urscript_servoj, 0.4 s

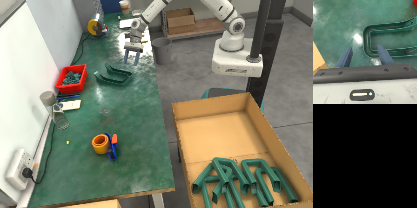R joints -23 40 89 -121 -41 -99, 639 386 417, 13 66 -74, 98 -19 1, 62. Torso joints 366. Camera 91 1468 1143, 27 -69 -67, -96 -27 -11
servoj([-0.4087, 0.6972, 1.5486, -2.1122, -0.7080, -1.7313])
rq_move(111)
set_torso([0.366])

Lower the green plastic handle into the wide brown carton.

servoj([-0.4025, 0.7122, 1.5257, -2.1171, -0.7117, -1.7279])
